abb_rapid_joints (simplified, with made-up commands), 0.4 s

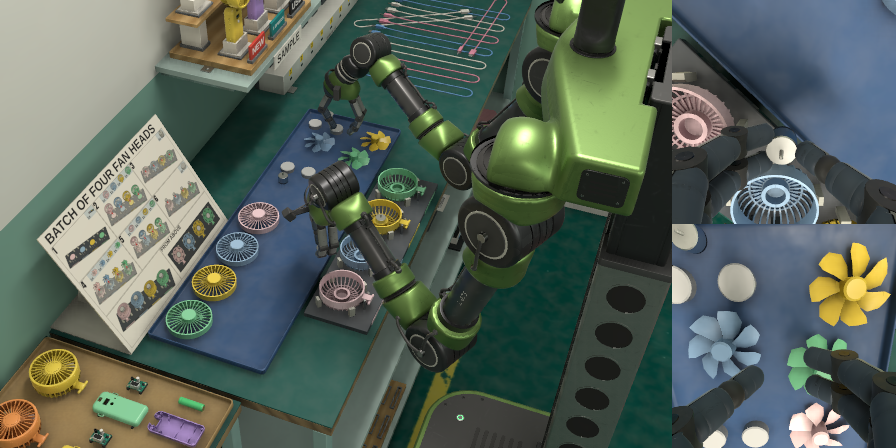R joints 25 24 98 18 -87 157, 598 -423 79, -2 1 -100, -100 -6 2, 29, tips 0 -24 145, 12 23 146, -12 23 147. L joints -26 9 119 15 -90 161, 483 -5 84, 2 -1 -100, 65 -76 1, 15, tips 0 17 145, 12 -16 147, -12 -15 147. Torso joints 544. Base. Camera -18 1197 1348, 27 -68 -68, -93 -37 0
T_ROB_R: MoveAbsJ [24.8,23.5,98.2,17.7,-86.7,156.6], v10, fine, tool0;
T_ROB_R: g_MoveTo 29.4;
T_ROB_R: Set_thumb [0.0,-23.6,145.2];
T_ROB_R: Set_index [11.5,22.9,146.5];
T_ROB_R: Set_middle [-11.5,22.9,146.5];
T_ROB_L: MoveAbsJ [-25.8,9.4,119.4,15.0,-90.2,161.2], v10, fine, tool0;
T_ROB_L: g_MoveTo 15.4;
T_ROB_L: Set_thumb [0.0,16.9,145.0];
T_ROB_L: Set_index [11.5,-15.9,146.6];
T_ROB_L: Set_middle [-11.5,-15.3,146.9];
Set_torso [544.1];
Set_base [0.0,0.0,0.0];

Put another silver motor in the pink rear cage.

T_ROB_R: MoveAbsJ [28.5,37.9,71.0,10.0,-70.2,165.2], v300, fine, tool0;
T_ROB_R: g_MoveTo 30.1;
T_ROB_R: Set_thumb [0.0,-24.7,145.5];
T_ROB_R: Set_index [11.5,23.6,146.6];
T_ROB_R: Set_middle [-11.5,23.0,146.5];
T_ROB_L: MoveAbsJ [-20.6,-2.6,133.0,18.1,-93.8,157.9], v300, fine, tool0;
T_ROB_L: g_MoveTo 1.0;
T_ROB_L: Set_thumb [0.0,10.9,143.0];
T_ROB_L: Set_index [11.5,-10.6,144.7];
T_ROB_L: Set_middle [-11.5,-10.1,145.1];
Set_base [-0.1,-0.1,0.0];
